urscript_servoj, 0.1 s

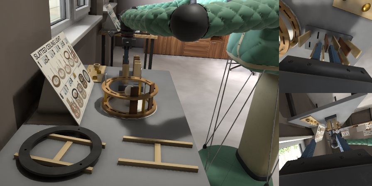R joints 52 81 -62 94 -30 66 90, 702 -524 973, 15 89 -42, -99 17 1, 66. L joints 84 28 -95 102 83 -84 -106, 741 -8 896, 0 0 -100, -1 -100 0, 25. Torso joints 667. Camera 791 1214 1259, -10 -91 -41, -99 8 8
servoj([0.9042, 1.4132, -1.0872, 1.6376, -0.5185, 1.1560, 1.5730]) # right
rq_move(101) # right
servoj([1.4745, 0.4883, -1.6499, 1.7764, 1.4556, -1.4631, -1.8561]) # left
rq_move(197) # left
set_torso([0.667])

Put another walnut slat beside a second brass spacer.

servoj([1.4625, 0.4869, -1.6548, 1.7737, 1.4419, -1.4541, -1.8552]) # left
